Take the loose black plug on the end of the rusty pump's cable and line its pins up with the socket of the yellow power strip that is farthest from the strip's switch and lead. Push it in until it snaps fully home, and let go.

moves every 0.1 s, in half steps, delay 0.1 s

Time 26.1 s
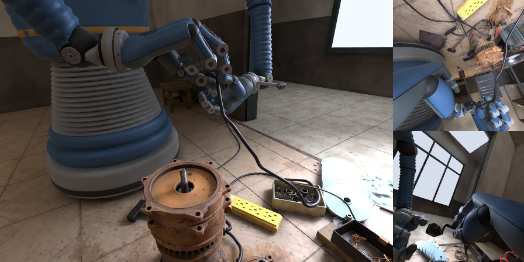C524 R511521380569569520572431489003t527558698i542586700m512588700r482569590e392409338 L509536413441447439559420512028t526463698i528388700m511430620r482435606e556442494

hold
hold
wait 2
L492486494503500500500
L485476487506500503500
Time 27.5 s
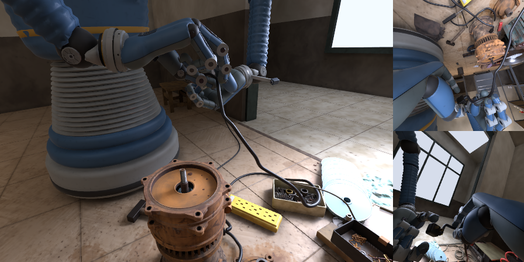C524 R511521380569569520572431488003t527558698i542586700m512588700r482569590e392409338 L500526403443448437562422508028t526463698i528388700m511430620r482435606e560434493

hold
hold
hold
hold
Lt500495501i500506500
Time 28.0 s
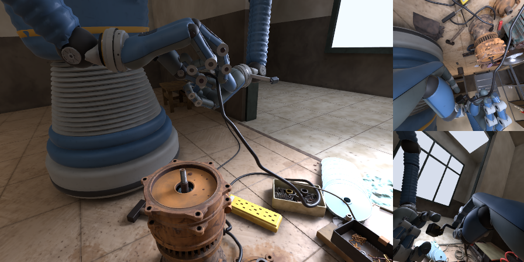C524 R511521380569569520572431489003t527558698i542586700m512588700r482569590e392409338 L499526403443448437562422508028t526463698i528388700m511430620r482435606e560434493

hold
Lt500495500i500506500
Lt500494500i501506500
Lt500495500i501506500
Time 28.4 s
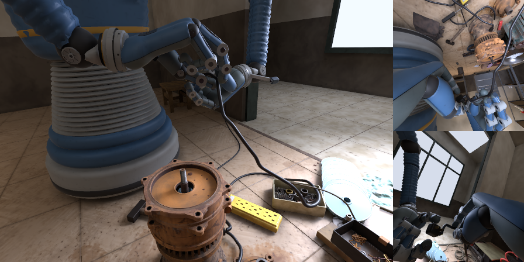C524 R511521380569569520572431489003t527558698i542586700m512588700r482569590e392409338 L499526403443448437562422508018t527457698i528395700m511430620r482435606e560434493

Lt500496500i501506500
Lt499495500i500506500
Lt499495500i500506500
Lt500495500i501506500
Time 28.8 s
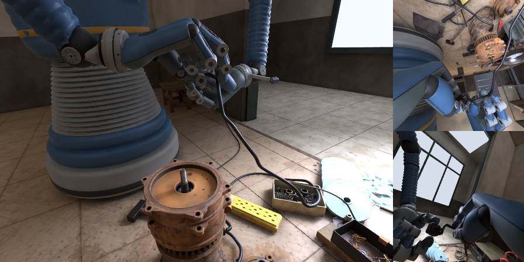C524 R511521380569569520572431488003t527558698i542586700m512588700r482569590e392409338 L499526403443448437562422508010t526452698i529401700m511430620r482435606e560434493

Lt501495498i501506498m500500499
Lt502485495i503515494m500500495r500500496
Lt503475492i504524491m500501495r500500495
Lt503473492i504525491m500501495r500500495
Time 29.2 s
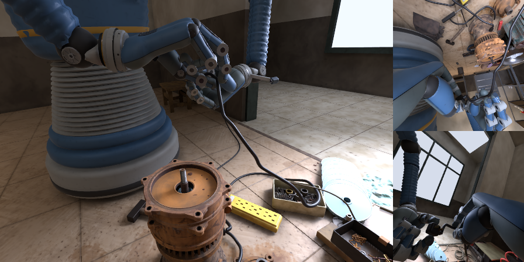C524 R512521380569569520572431488003t527558698i542586700m512588700r482569590e392409338 L499526403443448437562422508007t527450698i530404700m511430616r482435603e560434493

Lm500500495r500500495
Lm500500495r500500495
Lm500500495r500499496
Lm500500495r500499496
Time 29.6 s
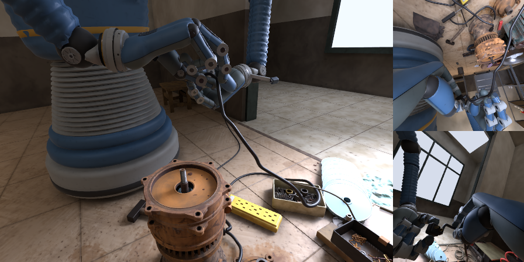C524 R511521380569569520572431488003t527558698i542586700m512588700r482569590e392409338 L499526403442448437562422508006t526449698i529404700m511430610r482435597e560434493

Lm500500495r500499496
Lm500500495r500499496
hold
Rt501518494i498493497m499493496r500499503 Lm500499497r500498497
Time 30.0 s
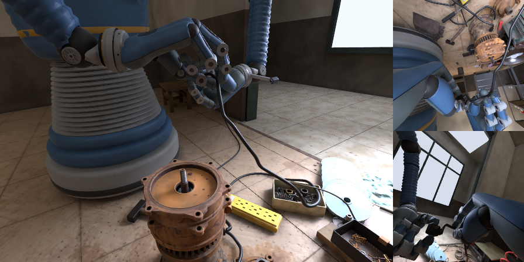C524 R511521380569569520572431488003t527558698i542586700m512588700r482569590e392409338 L499526403442448437562422508006t526449698i529404700m511430604r482434592e560434493

Rt500502498i499506499m499506498r500498508
Rt499490500i499512499m499514500r500494512 Lm500498498r499498498
Rt499487500i499516500m500514500r500496511
Rt499486501i500512501m500510501r500499508
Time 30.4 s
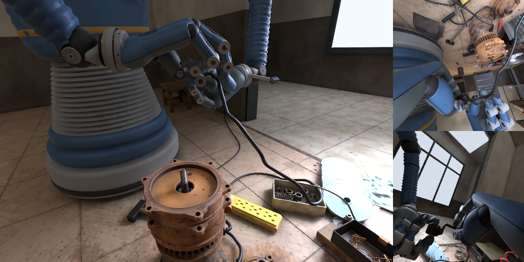C524 R511521380569569520572431488016t527554697i541595699m511597699r482564600e392409338 L499526403443448437562422508007t526449698i529404700m511428602r481431590e560434493

Rt500495500m500503500
Ri501500500r500501502
Rt500502500i500499500
hold
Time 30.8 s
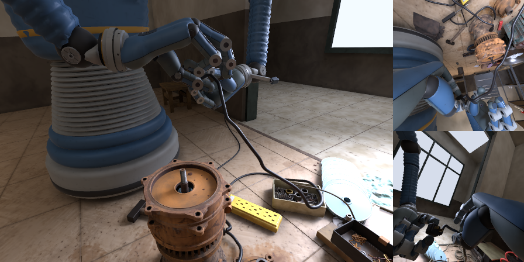C524 R511521380569569520572431488031t526546698i542603700m511603699r482565606e392409338 L499526403443448437562422508008t527449698i529404700m511428601r481431590e560434493

Rt500501500
hold
R497494500
R490488498
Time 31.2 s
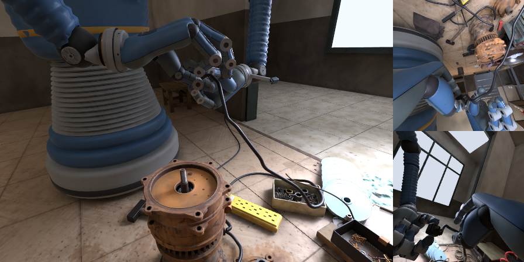C524 R511521380569569520572431488030t526547698i541603700m511603699r482565606e392409338 L499526403443448437562422508008t527449698i529404700m511428601r481431590e560434493

R482480496
R466466491e476472479
R449454485e465460470
R428450481e452452463 L504500499500502494500
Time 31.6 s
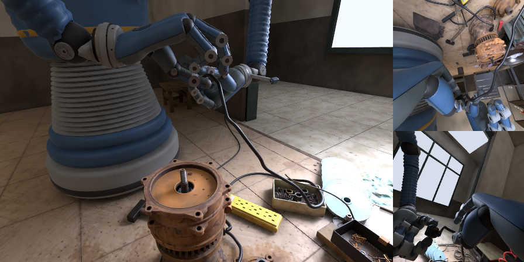C524 R507517379569569519572431488030t526547698i541603700m511603699r482565606e389405335 L499526403443448437562422508008t527449698i529404700m511428601r481431590e560434493

R408452475e441452460 L510504496499506487500
R389462469e427454457 L520510492499510476500
R375468463e420460458 L528516489498514466500
R366474460e413462459 L537520483496518459500
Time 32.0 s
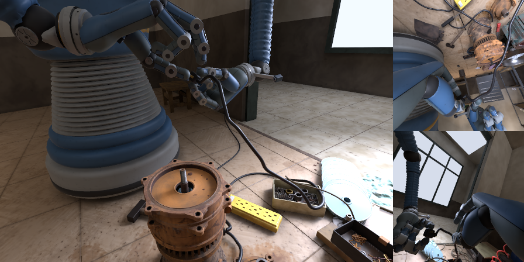C524 R491511374569570519572432488030t526547698i541603700m511603699r482565606e378396328 L501528402435454440554416506008t527449698i529404700m511428601r481431590e562431491

R363476460e411466464 L540522481496520453500
R362476462e408462466 L540522481496520453500
R362476462 L538522482496520453500
R362478462 L538522482496518453500
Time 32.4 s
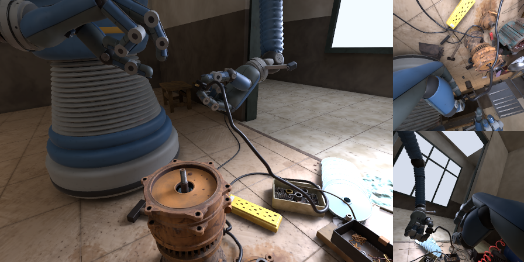C524 R469507368570569519572431488030t526547698i541602700m511603699r482565606e363390323 L507533400419471449532405503008t527449698i529404700m511428601r481431590e564424487

R367478462 L537522481496518453500
R390482470 L537522481496518453500
R417486478 L536520479496520453500
R449492488 L537520481496520450500
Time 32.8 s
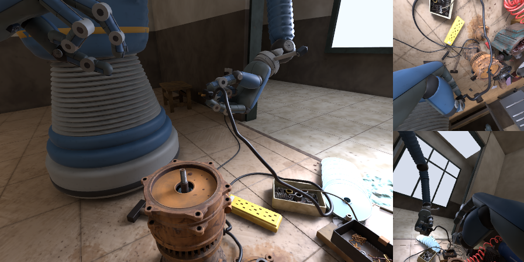C524 R450504363570569519571431488030t526547698i541602700m511603699r482565606e350385320 L513539397410491458508400503008t527449698i529404700m511428601r481431590e566417482

L536520479496520450500
L534520481496520450500
L533520479496520453500e502456459
L531520481496520453500
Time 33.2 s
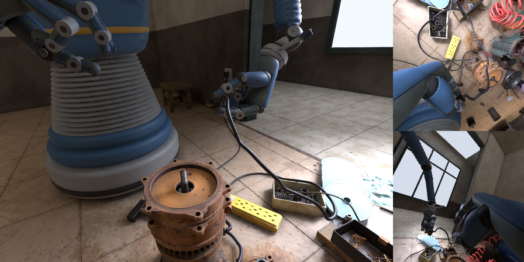C524 R447503362569569520572431488030t526547698i541602700m511603699r482565606e349384320 L518544395406515469482402506008t527449698i529404700m511428601r481431590e568408476

L531522481496518453500
L529520481496520453500
L529522481496520453500
L529520481496520453500
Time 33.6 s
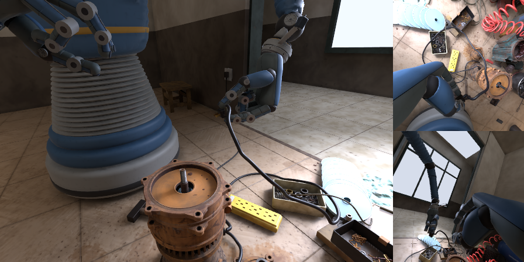C524 R447504362569569520572431488030t526547698i541602700m511603699r482565606e349384320 L523549393409535477462408510008t527449698i529404700m511428601r481431590e567403471

L529522481496520453500
L527522482498520452500
L526526480496520450500
L526534478496520450500
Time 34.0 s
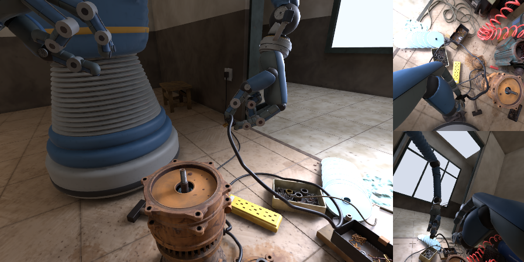C524 R447504362569569520572431488030t526547698i541602700m511603699r482565606e349384320 L529556390421559486439423519008t527449698i529404700m511428601r481431590e563392455

L523544475498520452500
L522554471498520452500
L520560466498520452500
L520566466498520452500
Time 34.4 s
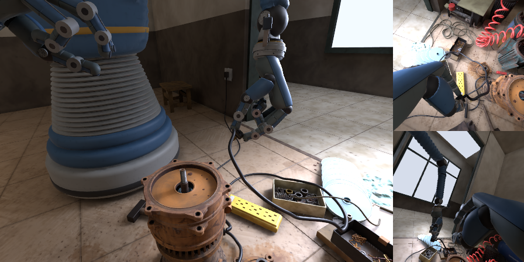C524 R447504362569569520572432488030t526547698i541602700m511603699r482565606e349384320 L533564386434575492426438526008t527449698i529404700m511428601r481431590e555390440

L522568465496520450500
L520568463496520450500
L517570463496520450500
L517570463495520449500
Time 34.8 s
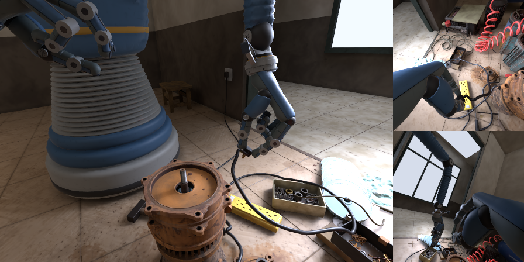C524 R447504362569569520572432488030t526547698i541602700m511603699r482565606e349384320 L539577381457590497416461537008t527449698i529404700m511428601r481431590e530399414

L516572465496520448500
L515572463496520448500
L513572462496520448500
L510574459495518449500e318648488
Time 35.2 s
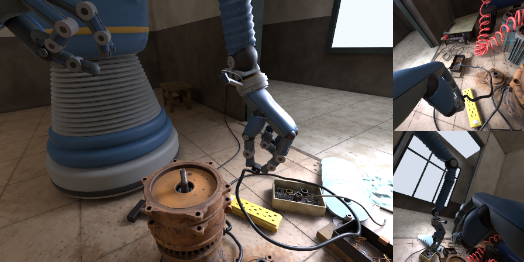C524 R447504362569569520572431488030t526547698i541602700m511603699r482565606e349384320 L545590376481598499414483548007t527449698i529404700m511428601r481431590e503416402

L508574462495518452500e353648515
L503576466493514459500e402636537
L500578477495510469500e446624553
R501498501 L500580486496506479500e474616562
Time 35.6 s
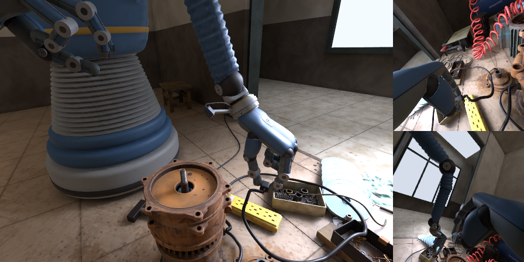C524 R447504362569569520572431488030t526547698i541602700m511603699r482565606e349383320 L548600370500600498416501555007t527449698i529404700m511428601r481431590e488431404

L501576493
L500564497
L499546499
L497526500
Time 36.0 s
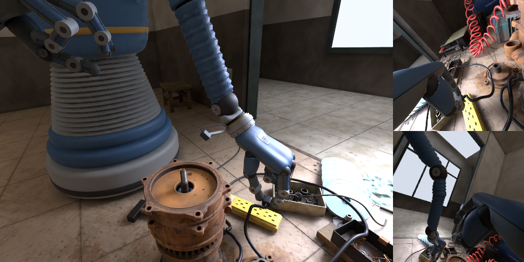C524 R447504362569569520572431488030t526547698i541602700m511603699r482565606e349384320 L549613368506600498418506557007t527449698i529404700m511428601r481431590e486449414

L497512503
hold
hold
hold
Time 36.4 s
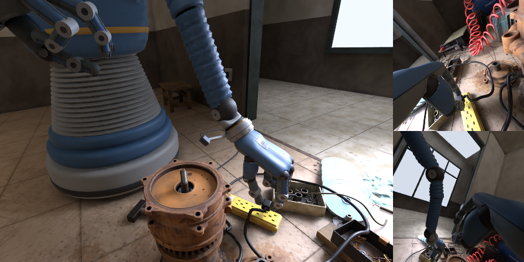C524 R447504362569569520572431488030t526547698i541602700m511603699r482565606e349384320 L549615368506600497418507556007t527449698i529404700m511428601r481431590e486451416

hold
hold
hold
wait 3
L500498500503502497500
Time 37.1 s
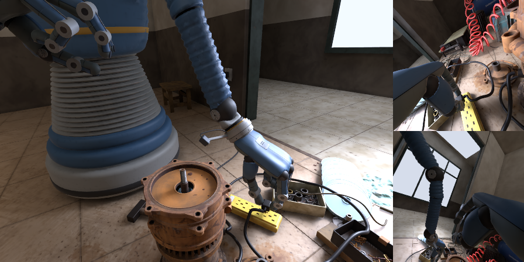C524 R447504362569569520572431488030t526547698i541602700m511603699r482565606e349384320 L548615368506600497418507556007t527449698i529404700m511428601r481431590e486451416

L499502499506504497500
L499508496509504494500
L497516497510504496500
L497522497
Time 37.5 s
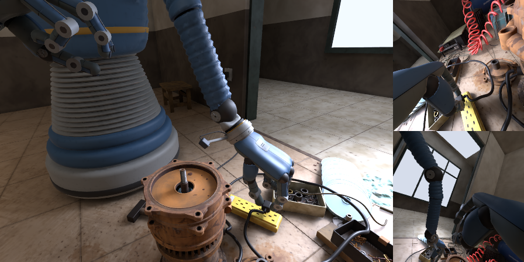C524 R447504362569569520572431488030t526547698i541602700m511603699r482565606e349384320 L549617368508600501419506558007t527449698i529404700m511428601r481431590e484454418

L497524500
L497522503
L497518503
L499514504
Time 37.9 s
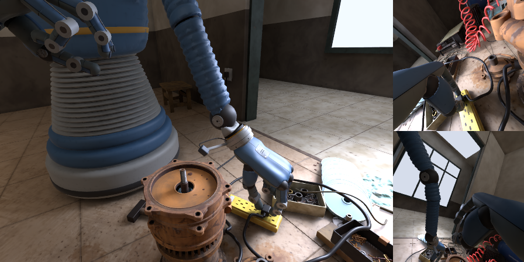C524 R447504362569569520572431488030t526547698i541602700m511603699r482565606e349384320 L548621368509600503419505559007t526449698i529404700m511428601r481431590e485459423

L499512507
L497512508
L497512508
hold
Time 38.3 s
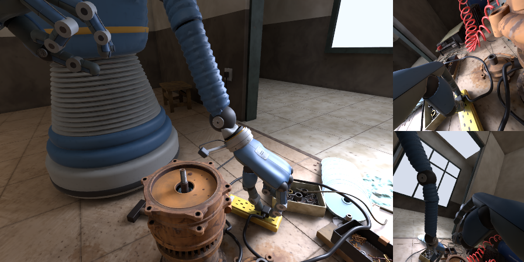C524 R447504362569569520572431488030t526547698i541602700m511603699r482565606e349384320 L549622367509600503419506559007t526449698i529404699m511428601r481431590e486461425

hold
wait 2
L497508508
L497504508
L496496507
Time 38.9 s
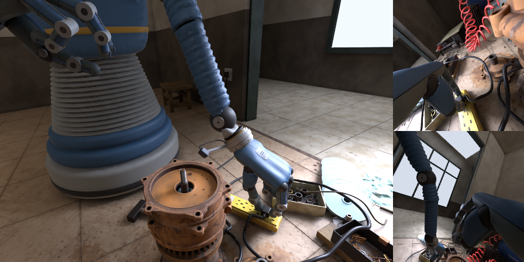C524 R447504362569569520572431488030t526547698i541602700m511603699r482565606e349384320 L549622367509600503419506558008t526450698i529405699m511428601r481431590e486461425

L497490506499502499500
L497486503
L497484503
L499484501
